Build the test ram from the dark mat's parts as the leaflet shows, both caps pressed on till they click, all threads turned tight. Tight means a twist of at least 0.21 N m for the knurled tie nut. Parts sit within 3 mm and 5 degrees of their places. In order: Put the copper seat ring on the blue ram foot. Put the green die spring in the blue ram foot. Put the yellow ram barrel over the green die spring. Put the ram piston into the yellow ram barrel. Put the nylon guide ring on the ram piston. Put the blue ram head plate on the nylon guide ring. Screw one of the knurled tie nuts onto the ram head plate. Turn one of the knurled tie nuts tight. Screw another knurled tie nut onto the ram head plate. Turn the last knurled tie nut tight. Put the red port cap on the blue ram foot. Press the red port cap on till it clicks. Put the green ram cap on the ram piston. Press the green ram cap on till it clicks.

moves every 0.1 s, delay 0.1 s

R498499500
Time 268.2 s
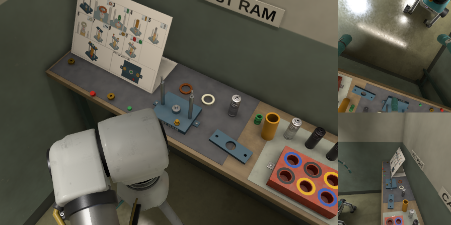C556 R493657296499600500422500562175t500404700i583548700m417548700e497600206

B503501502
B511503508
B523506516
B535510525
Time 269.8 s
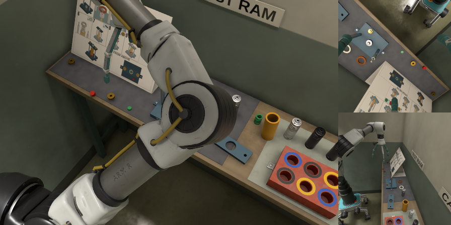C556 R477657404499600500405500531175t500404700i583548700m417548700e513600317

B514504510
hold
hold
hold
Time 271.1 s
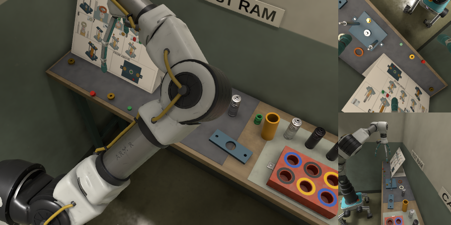C556 R475656411499600500404499528175t500404700i583548700m417548700e513600329

R498476498e515513514
R499469498501500500500e512507514
R498467498e509502513
R498469498e506497511
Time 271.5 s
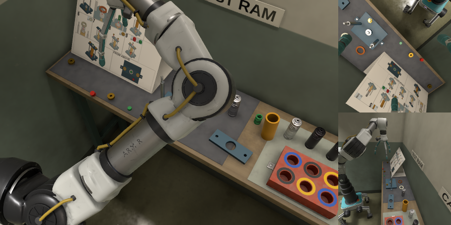C556 R475649410499600500404499528175t500404700i583548700m417548700e517603333

R499472499e504493509
R499473500e503490508
R499471500e502489508
R498471500e501488508
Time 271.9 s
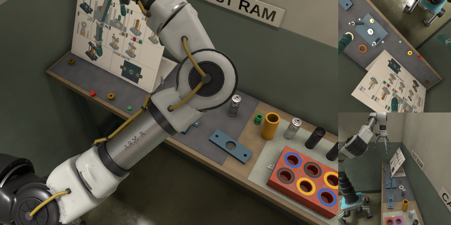C556 R475639410499600501404499528175t500404700i583548700m417548700e518601336

R498472500e501488508
R498473500e501488507
R499472500e501488507
R499473499e501488507
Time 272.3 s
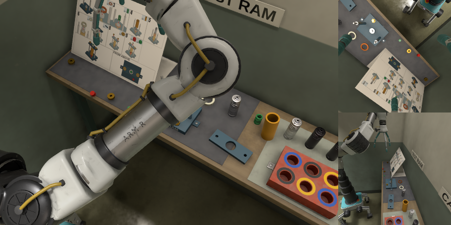C556 R475630410499600501404499528175t500404700i583548700m417548700e518597339

R499473500e500486506
R498475500e500483503
R498476500499500500500e500480501
R498478499e501479499
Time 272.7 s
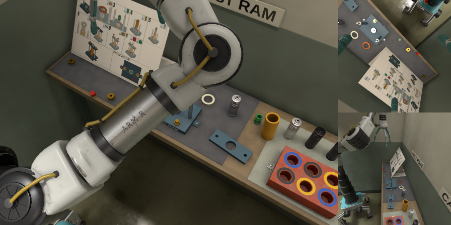C556 R475622411499600500404499528175t500404700i583548700m417548700e518592341

R499484499e502483498
Re503491498
hold
hold
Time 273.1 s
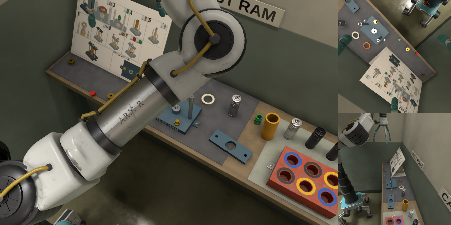C556 R475617411499600500404499528175t500404700i583548700m417548700e518585341

hold
R498500500
R503510503500503500500t500506500i495497500m505497500e504499493
R509525506500506500500t500512500i490494500m510494500e506497487
R517541510500509499500t500512500i490494500m510494500e509496481
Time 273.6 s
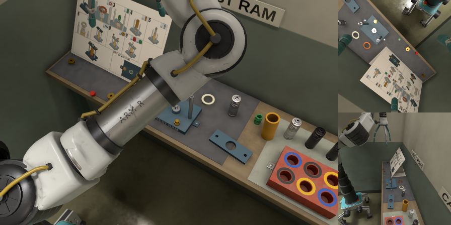C556 R475618411499600500404499529175t500405700i582547700m418547700e518585341

R522553513501511499500t500511500i491495500m509495500e510502483
R524560516501512500500t500511500i490495500m510495500e512512489
R525563516501513500500t500511500i490495500m510495500e513522494
R526563517500513500500t500511500i491495500m509495500e512528499
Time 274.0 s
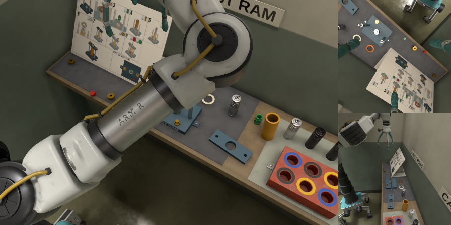C556 R482634415500600500408500539145t500422700i568540700m432540700e521585336

R526563516500513500500t500511500i491494500m509494500e511530501
R525563516501513499500t500511500i491494500m509494500e509529503
R525563516501513499500t500511500i490494500m510494500
R525563516501513499500t500511500i490494500m510494500
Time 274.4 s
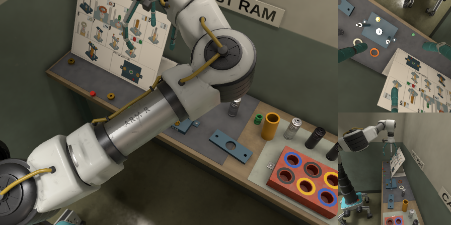C556 R491655421499600499415500553116t500436700i556532700m444532700e524593337

R526563516501513500500t500511500i490494500m510494500
R525563516501513500500t500511500i490494500m510494500
R526563516501513500500t500512500i490494500m510494500
R525563516501513499500t500504500i496498500m504498500
